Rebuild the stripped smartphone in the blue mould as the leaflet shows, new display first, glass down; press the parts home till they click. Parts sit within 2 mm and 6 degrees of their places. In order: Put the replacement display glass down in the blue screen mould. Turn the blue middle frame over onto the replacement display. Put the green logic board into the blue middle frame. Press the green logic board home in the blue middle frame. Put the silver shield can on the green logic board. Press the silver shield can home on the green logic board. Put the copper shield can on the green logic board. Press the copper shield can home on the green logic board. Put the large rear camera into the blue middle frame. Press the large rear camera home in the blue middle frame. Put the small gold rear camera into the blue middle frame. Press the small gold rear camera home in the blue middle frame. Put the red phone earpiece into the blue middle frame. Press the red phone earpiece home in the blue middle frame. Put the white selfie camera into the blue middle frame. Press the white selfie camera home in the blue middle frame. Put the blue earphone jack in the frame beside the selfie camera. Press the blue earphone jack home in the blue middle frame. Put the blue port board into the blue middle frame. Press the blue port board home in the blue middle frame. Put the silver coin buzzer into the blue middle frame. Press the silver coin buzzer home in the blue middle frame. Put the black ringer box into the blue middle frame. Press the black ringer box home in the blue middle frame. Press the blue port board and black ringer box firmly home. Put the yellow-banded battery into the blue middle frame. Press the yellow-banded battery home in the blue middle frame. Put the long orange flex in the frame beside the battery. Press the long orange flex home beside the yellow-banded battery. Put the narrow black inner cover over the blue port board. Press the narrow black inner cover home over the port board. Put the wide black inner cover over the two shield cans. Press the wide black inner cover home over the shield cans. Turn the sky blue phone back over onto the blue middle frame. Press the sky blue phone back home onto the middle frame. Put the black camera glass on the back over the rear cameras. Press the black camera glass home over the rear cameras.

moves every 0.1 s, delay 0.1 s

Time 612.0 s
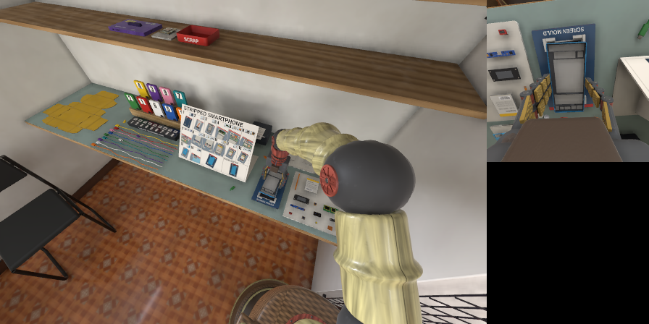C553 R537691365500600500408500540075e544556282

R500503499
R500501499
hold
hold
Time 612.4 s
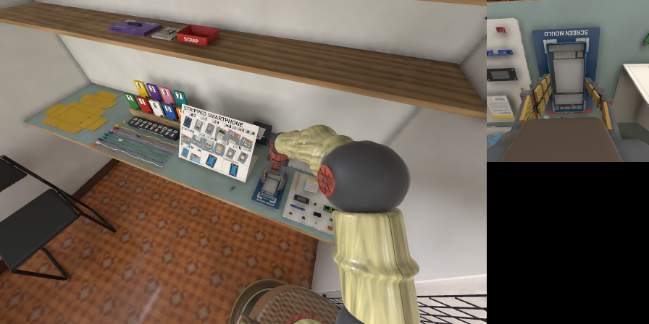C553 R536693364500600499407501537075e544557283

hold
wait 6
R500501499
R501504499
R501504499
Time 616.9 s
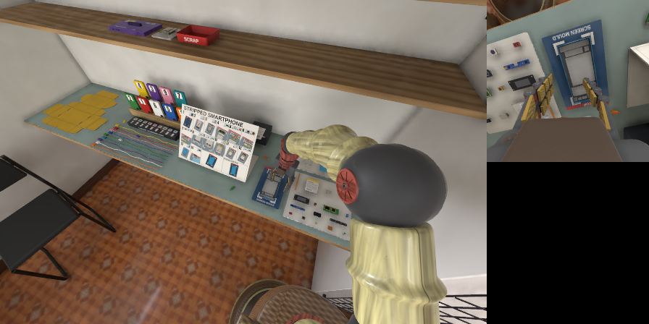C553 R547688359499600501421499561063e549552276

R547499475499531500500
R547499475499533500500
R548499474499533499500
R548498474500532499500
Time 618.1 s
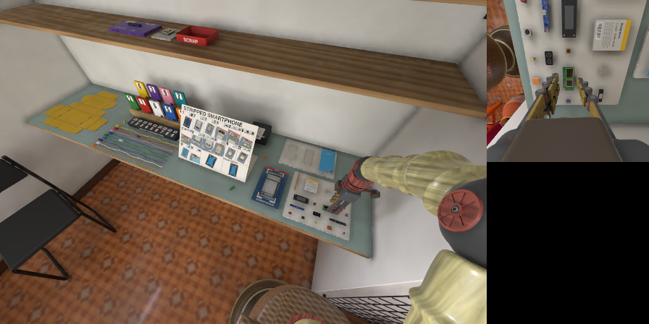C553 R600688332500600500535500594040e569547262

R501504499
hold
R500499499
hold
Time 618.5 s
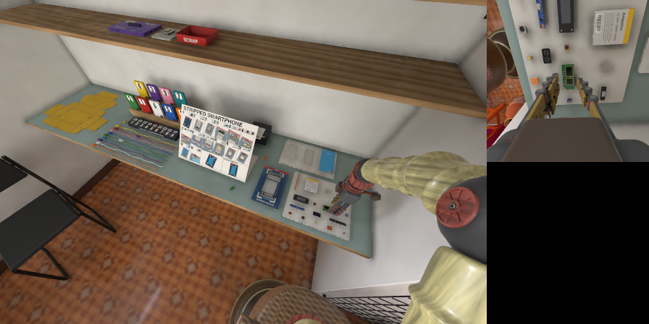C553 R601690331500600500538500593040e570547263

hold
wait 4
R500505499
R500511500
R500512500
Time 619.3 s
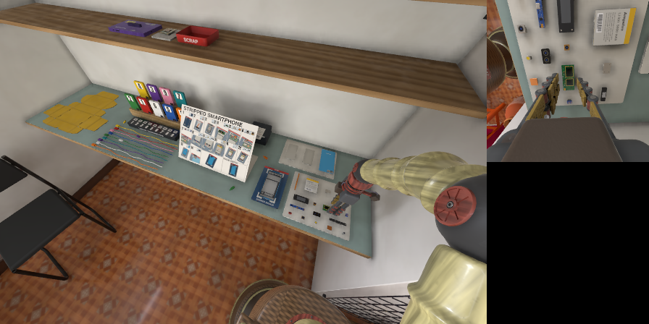C553 R601692331500600499538500593040e570548263

R500508500501499500500
R500505499
R500503498
R501502498
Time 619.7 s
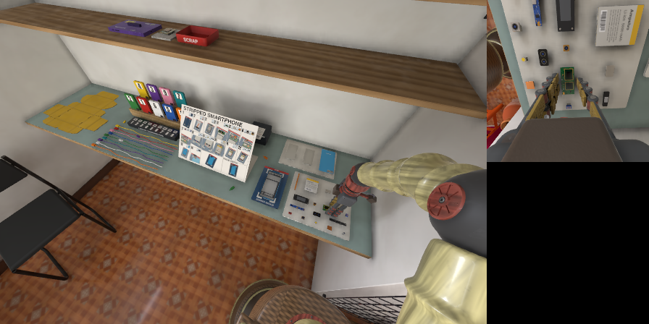C553 R601696332500600500537500593040e571550266

R501500499
hold
R500498499
Re503500507
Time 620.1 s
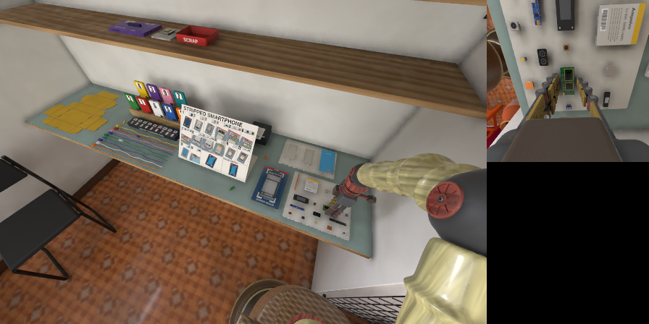C553 R601697332500600500537500593040e571550266

hold
hold
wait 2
R500499499500500500486
hold
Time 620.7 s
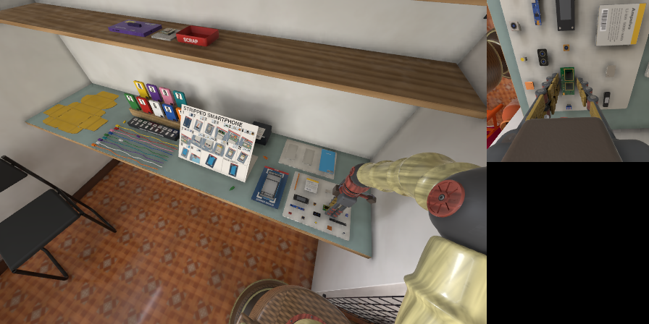C553 R601697332500600500537500593040e572550267

hold
hold
hold
hold
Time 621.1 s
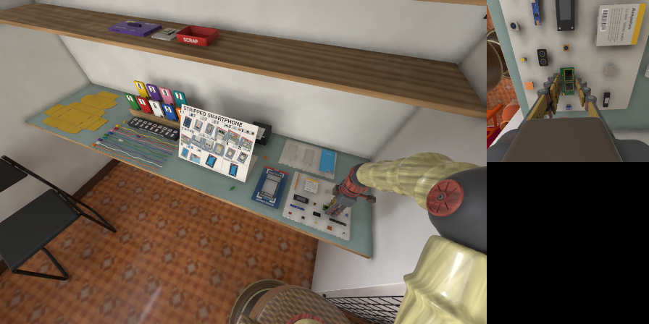C553 R601697332500600500537500593031e572550267

hold
hold
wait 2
R500494498
R500490499
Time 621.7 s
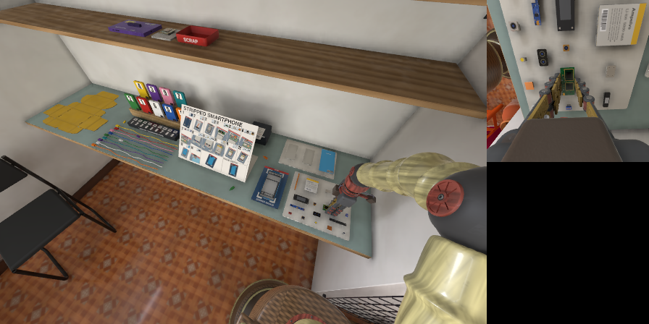C553 R601697332500600500537500593029e572550267

R497485501
R492481505
R481482513
R469486521500500501500
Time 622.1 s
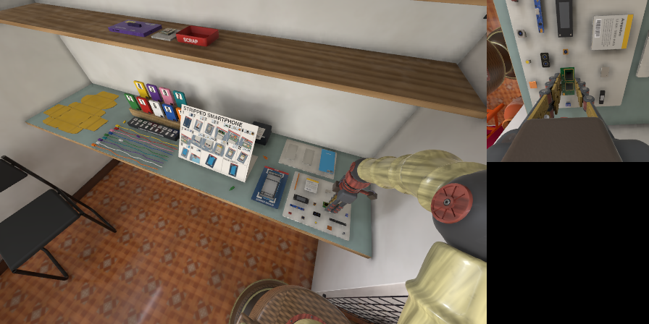C553 R598690334501600500537499593029e569548264

R460492527
R455495531
R453497532
R453498532
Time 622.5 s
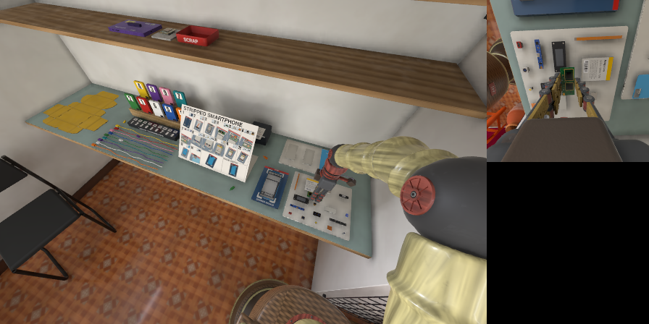C553 R581687346501600500537500593029e563548268

R453499532
R454499532
R454498532
R454498531
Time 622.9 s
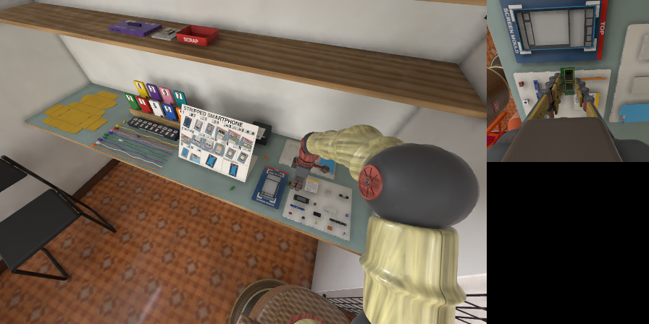C553 R560687360501600500537500593029e555552277

R459499528
R466500524
R475502517
R483504511
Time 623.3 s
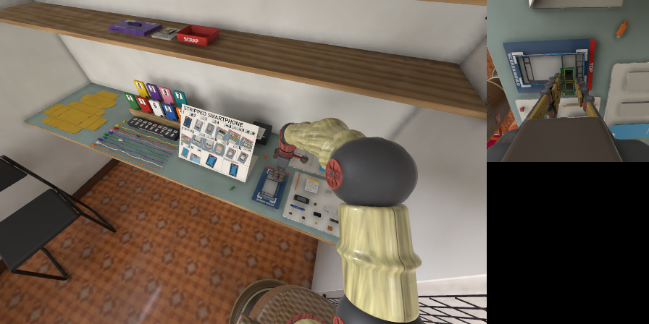C553 R544688372501600500537500593029e548557285

R492505505500500501500
R497505501
R500504499
hold
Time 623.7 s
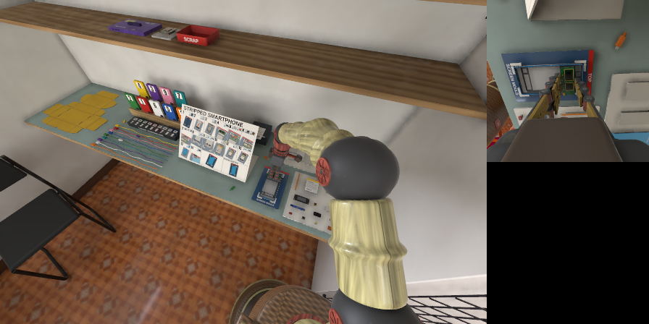C553 R540691374500600499537501593029e546560288

R501499498
R500499498
hold
hold
R501498499
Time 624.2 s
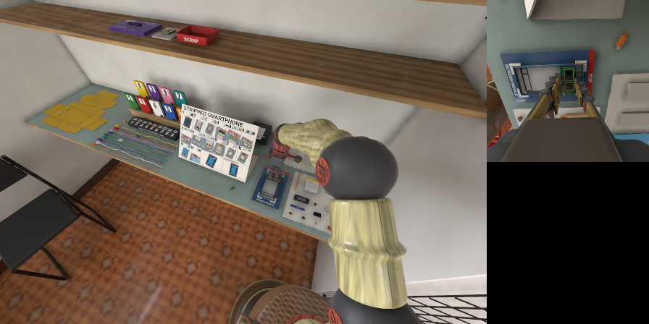C553 R540692374500600500537500593029e546561289

hold
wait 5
R501501498
R501504498
R501505498
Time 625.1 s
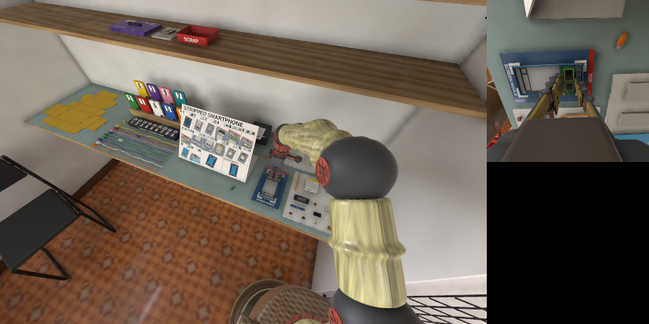C553 R541692374500600499537501593029e546561289

R501503499501500500500
R501501499
R500500498
hold
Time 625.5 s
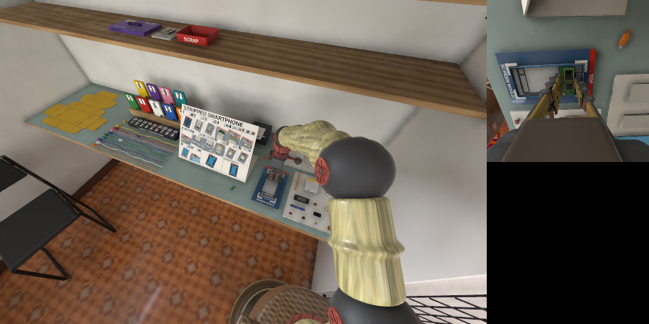C553 R541694374500600500537500593029e546561290

R500499499
hold
hold
hold
R500498498500500500510
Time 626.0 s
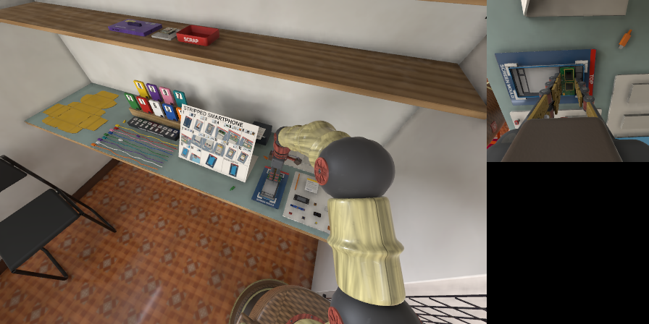C553 R541695374500600500537500593029e546562290

R500498498500500500507
hold
hold
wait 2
R501497499
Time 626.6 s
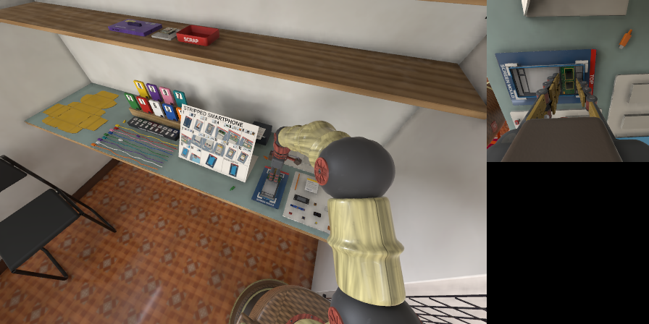C553 R541695374500600500537500593036e546562290

R501495499
R500493499
R500492499
R500493499
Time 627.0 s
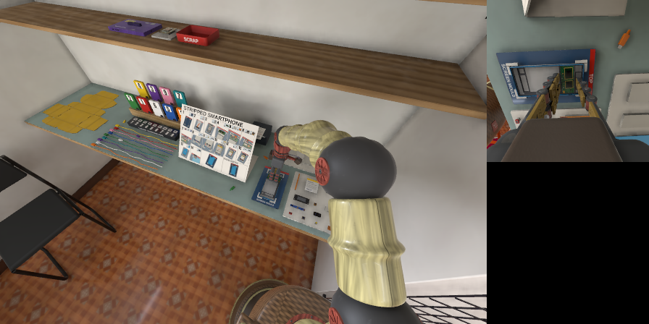C553 R541693374500600500537500593036e546561289

hold
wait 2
R500498498500500500464
hold
hold
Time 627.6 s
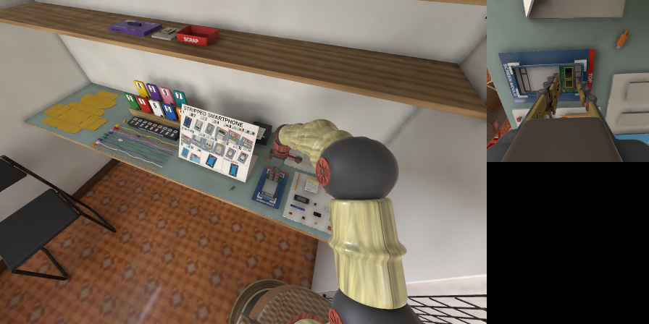C553 R541692374500600500537500593036e546561289

hold
hold
hold
hold
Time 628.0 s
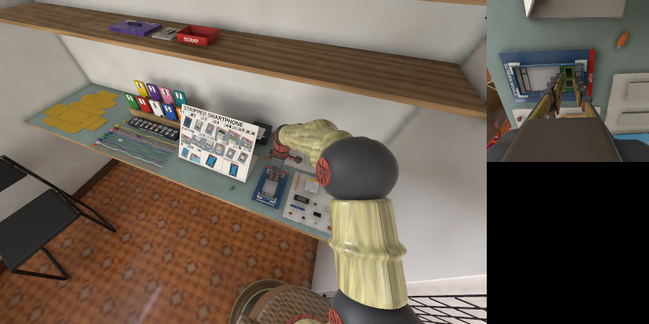C553 R541692374500600500537500593020e546561289

hold
hold
hold
hold
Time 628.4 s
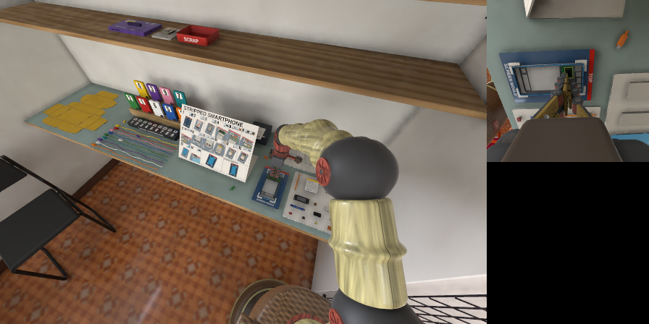C553 R541692374500600500537500593000e546561289

hold
R501502498
R501509498
R500512499
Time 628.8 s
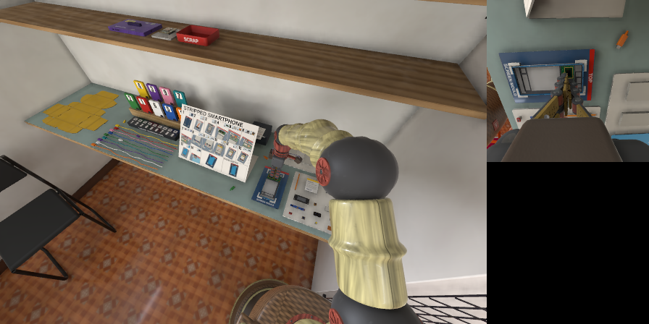C553 R541693374500600500537500593000e546561289

R500510500
R500508499
R500512498
R500517498
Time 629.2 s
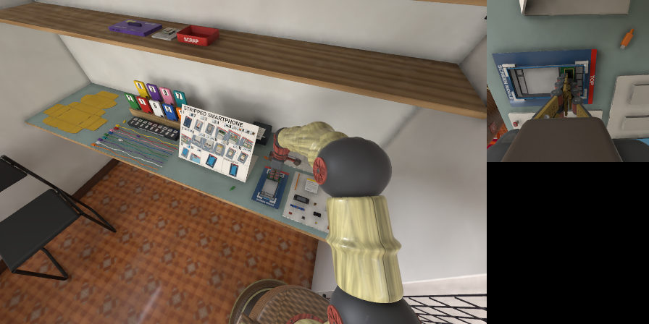C553 R541696375500600500537500593000e546563291

R500520498
R500521498
R500522498
hold
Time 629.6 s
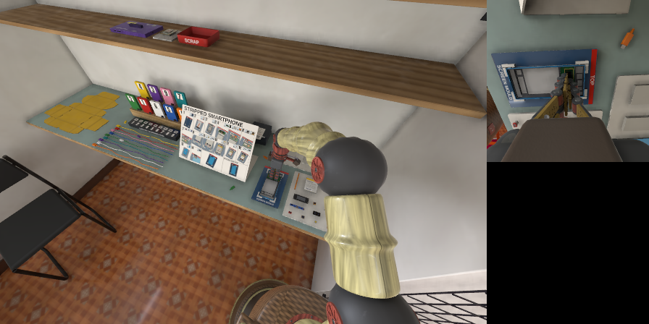C552 R541697377500600500537500593000e545564295

hold
R500508498
R500495498
R500488498
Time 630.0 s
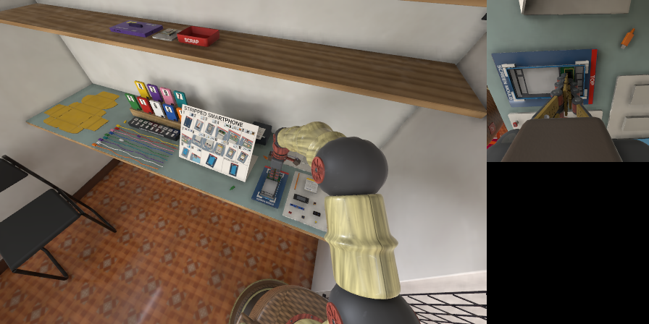C553 R541697376500600500537500593000e545564293

R502482497501500500522
R509480493
R517481492
R529486490
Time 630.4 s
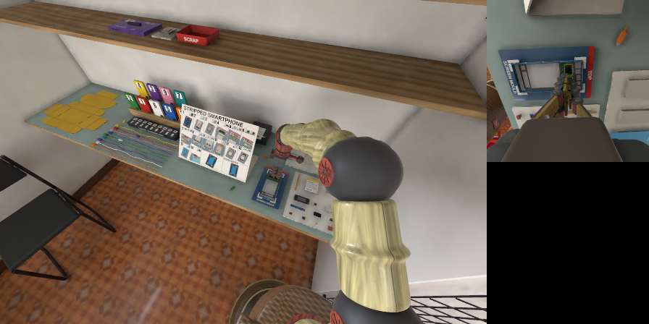C553 R543690373500600500537500593000e547560288

R540490487
R550495483
R557497482
R560499481
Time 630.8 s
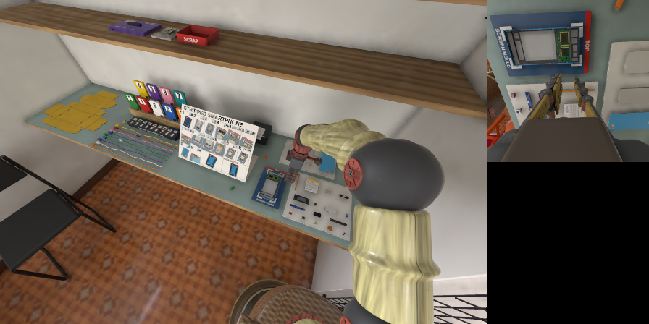C553 R562687368500600500537500593028e554556283

R560498481
R560498481
R558498481
R551498483
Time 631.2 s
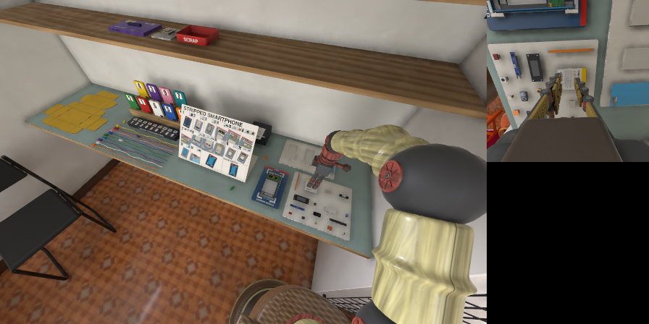C553 R587688360499600500537500593028e565555279

R543499486
R532499490
R522500493
R512502496
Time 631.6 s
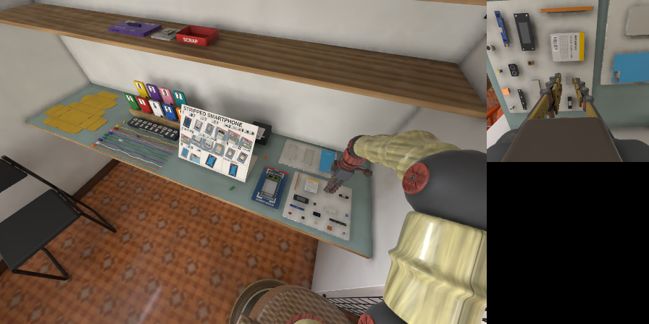C553 R604688355499600500537500593028e573555277

R504504498
R500503499
R500502499
hold
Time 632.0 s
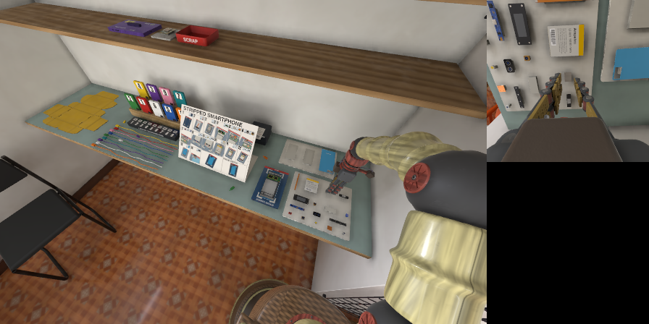C553 R606690355500600500537500593028e574556277

hold
R500498498
hold
hold
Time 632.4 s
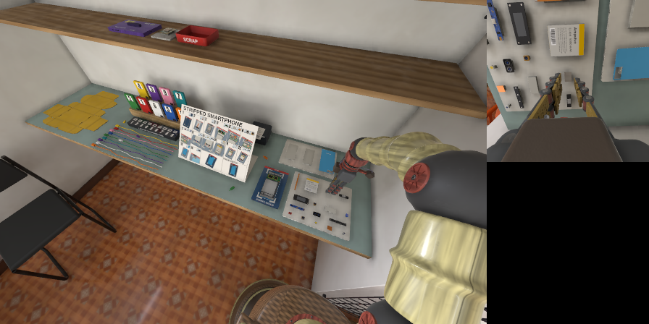C553 R606690355500600500537500593028e574556278

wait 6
R501505499
R501511499
R501513499
R501509499
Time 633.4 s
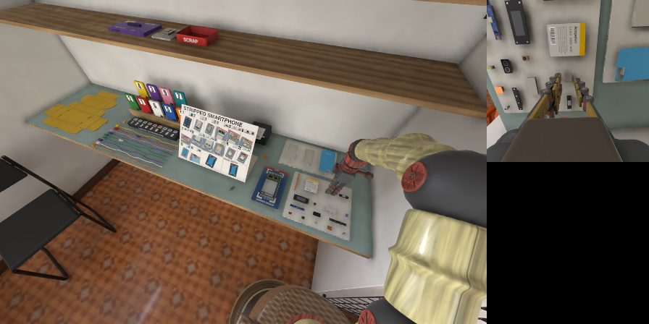C553 R606693355500600500537500593028e575557279

R500505499
R500503499
hold
hold
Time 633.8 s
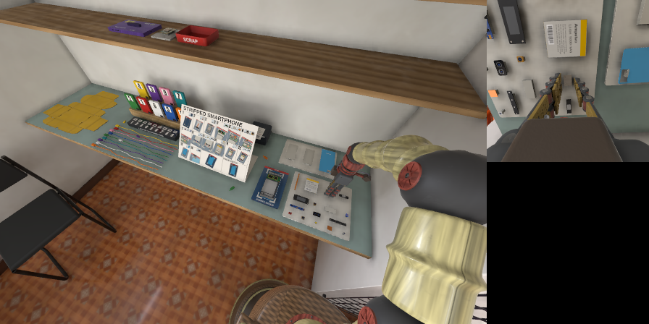C553 R606696355500600500537500593028e575559280

hold
R500499498500500500486
hold
hold
hold
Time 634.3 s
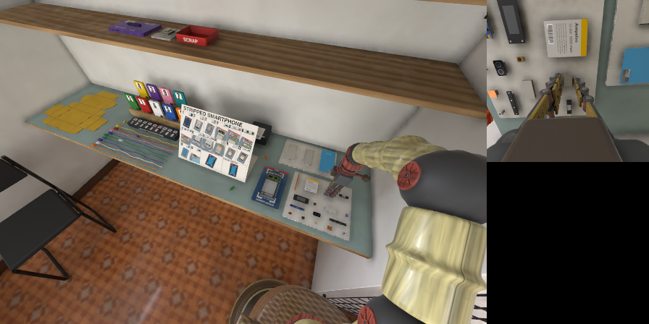C553 R606697355500600500537500593028e576559281

hold
hold
hold
hold
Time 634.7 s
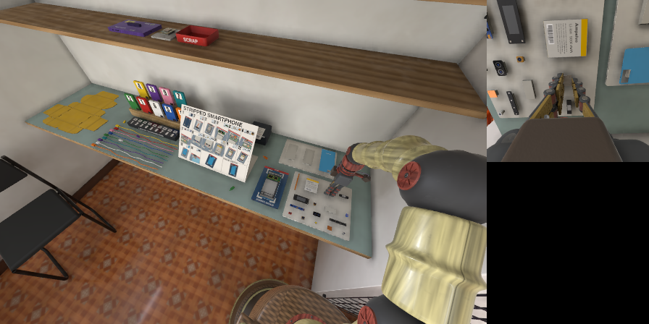C553 R606697355500600500537500593017e575559281

R501495499
R500490499
R497484500
R490481502
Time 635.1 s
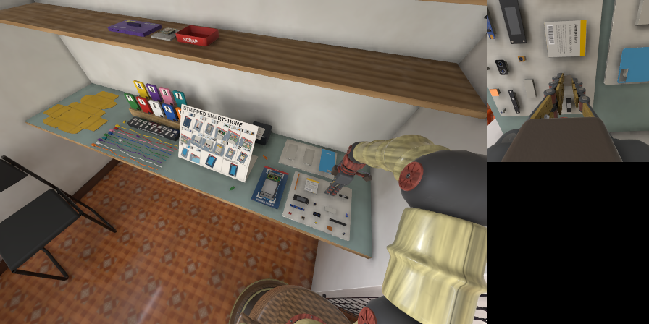C553 R606694355500600500537500593017e575558280

R477482506
R464485510
R455491513
R450496515
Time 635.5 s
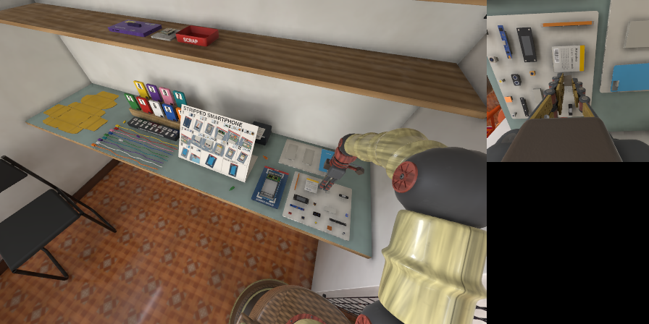C553 R594688359501600500537500593017e570555278

R449498515
R449498515
R449498515
R449498515
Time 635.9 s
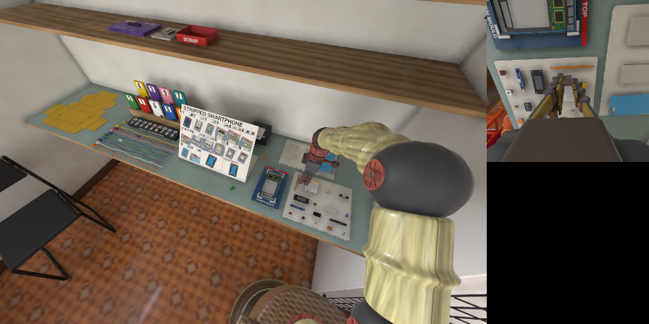C553 R572688365501600499537500593017e560555281

R449498516
R449499515
R454500513
R461501511
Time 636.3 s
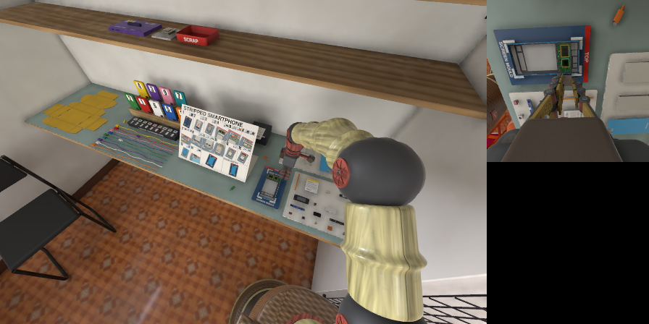C553 R550688372501600499537500593017e551558285

R471502508
R481504505
R490505502
R497506500
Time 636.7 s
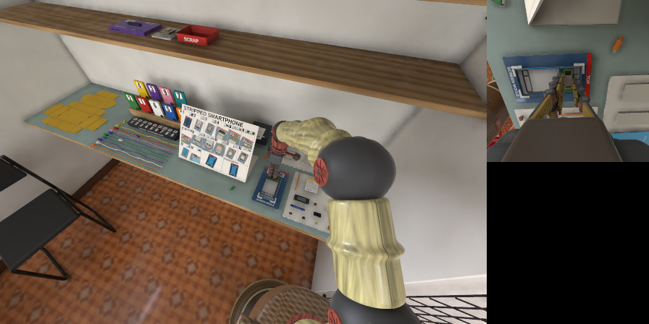C553 R538690376501600500537500593017e545560289

R501504499
R501501499
hold
hold
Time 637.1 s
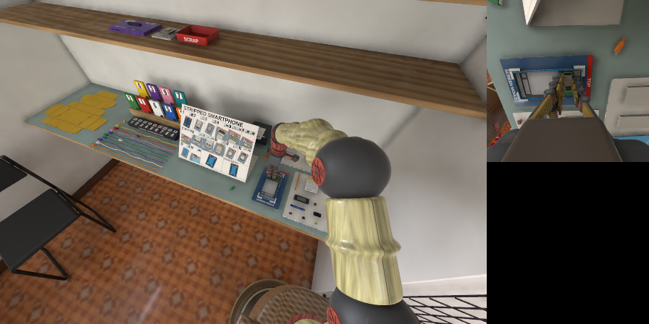C553 R538692376500600500537500593017e544562290

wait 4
R500501499
R500504499
R500504499
R501503499
